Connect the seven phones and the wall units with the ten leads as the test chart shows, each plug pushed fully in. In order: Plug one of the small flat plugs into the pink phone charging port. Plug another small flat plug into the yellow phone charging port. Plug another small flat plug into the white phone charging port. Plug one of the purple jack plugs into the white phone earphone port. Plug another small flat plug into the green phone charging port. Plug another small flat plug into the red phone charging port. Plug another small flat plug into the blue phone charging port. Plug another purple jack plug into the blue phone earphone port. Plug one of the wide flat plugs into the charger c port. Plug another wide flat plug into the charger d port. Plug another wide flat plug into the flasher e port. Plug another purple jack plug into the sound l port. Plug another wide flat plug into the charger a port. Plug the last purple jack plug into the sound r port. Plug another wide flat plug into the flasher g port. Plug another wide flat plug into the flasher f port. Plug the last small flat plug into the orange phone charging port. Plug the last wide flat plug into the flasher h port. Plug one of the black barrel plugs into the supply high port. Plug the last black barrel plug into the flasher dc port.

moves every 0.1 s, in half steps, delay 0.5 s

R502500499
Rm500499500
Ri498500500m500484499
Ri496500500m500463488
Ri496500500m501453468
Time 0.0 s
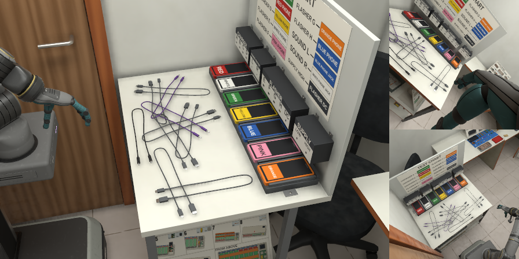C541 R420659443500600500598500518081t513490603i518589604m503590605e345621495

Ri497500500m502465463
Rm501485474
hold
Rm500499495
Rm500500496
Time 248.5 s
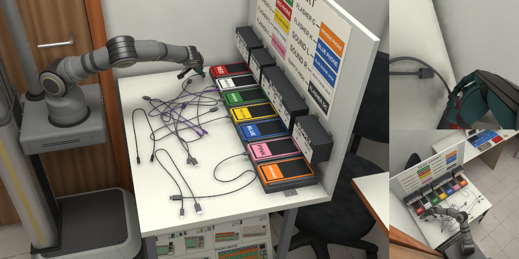C541 R507732610547587516477495597003t515528590i516548592m505538553e443658527

hold
hold
hold
hold
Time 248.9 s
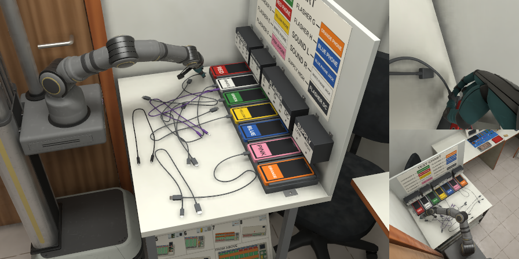C541 R507732610547587516477495597003t515528590i516548592m505538553e443658527

Rt502507498
hold
hold
hold
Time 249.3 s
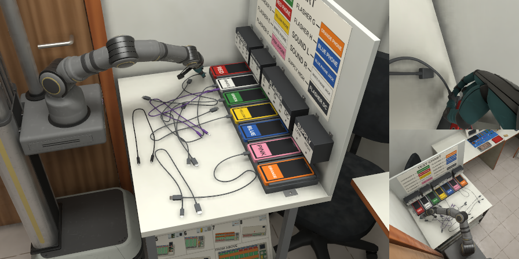C541 R507732610547587516477495597003t515528590i516548592m505538553e443658527

hold
hold
hold
hold
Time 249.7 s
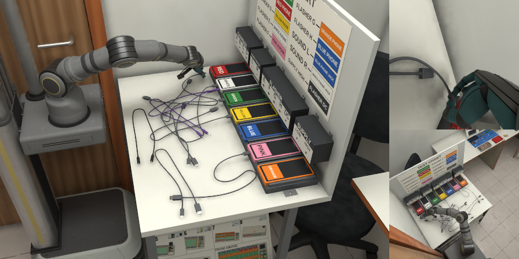C541 R507732610547587516477495597003t515528591i516548592m505538553e443658527

hold
R510500502503504501500
R519498503505506502500
R524498505506508504500
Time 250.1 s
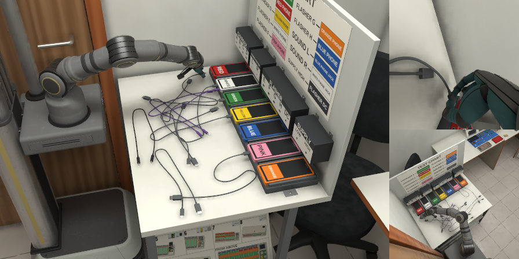C541 R507732610547587516477495597002t516528591i516548592m505538553e443658527

R524498505506508504500
R519500505
R516498502
R512498502502500499500
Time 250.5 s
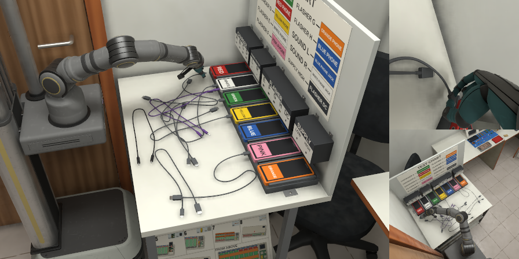C541 R508732610547587516478494597002t516528591i516548592m505538553e443658527

R507500501
R505500502493500499500
R504500500485500496500
R504500500481500495500t501508496i501492495
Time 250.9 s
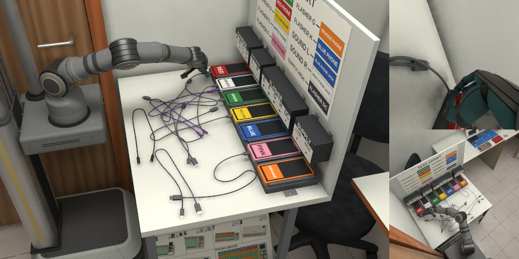C541 R512732611546587517482491598002t516528591i516548592m505538553e445660529

R504500500482500495500t501509495i501491494
R506500498496500500500t501511494i502489493
R506498498510500502500t500513493i502488492
R505500496522502506500t500514492i503487491
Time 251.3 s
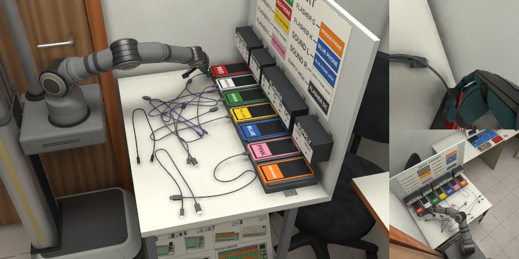C541 R513732611547587515482493598002t516528591i516548592m505538553e445661530

R507500495529502507500t500516491i503486490
R507500495529500507500
R507500495524500505500
R505500496509500501500i503485490
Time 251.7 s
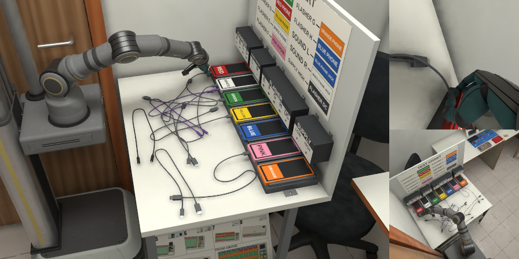C541 R513732611548587509481500598002t517528591i515548591m505538553e444658535

R506500498495500498500
R506500498486500497500
R507500497483500496500
R507500497
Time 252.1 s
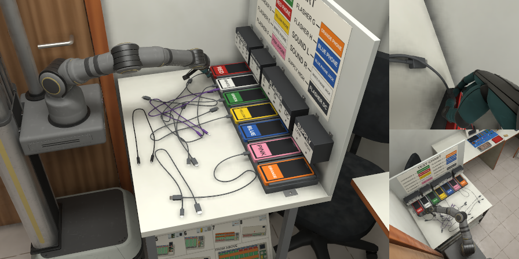C541 R513732611545587523482484597002t517528590i516548591m505538553e446664527

hold
hold
hold
hold
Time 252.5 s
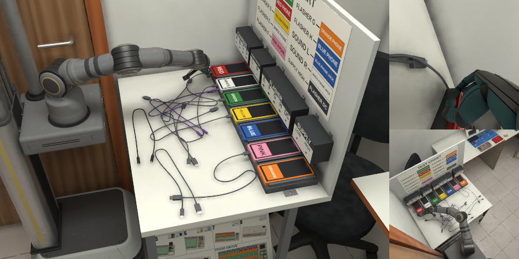C541 R513732611545587521482486597002t517528590i515548591m505538553e446664527

hold
hold
hold
R505498496488502497500
R505498496478502494500
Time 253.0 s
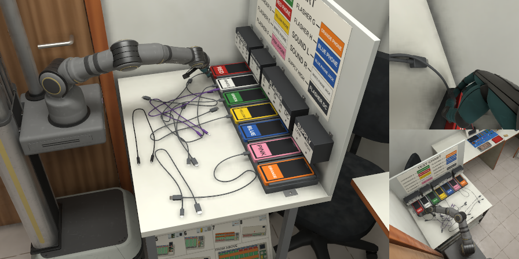C541 R513732611546587518481490598002t517528590i515548591m505538553e446662529

R505498496471502493500
R505498496476500495500
R507498495493500499500
R507498495514500503500
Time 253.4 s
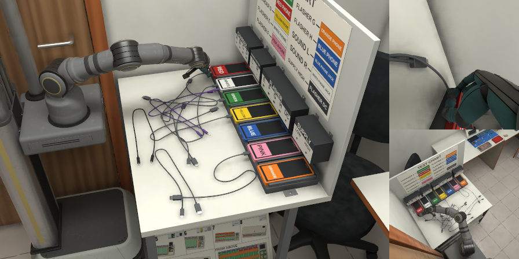C541 R513732611546587517481490598002t517528590i515548591m505538553e446662529

R508498492532502508500
R508498492541502509500
R508498492541502509500
R508498492534500507500
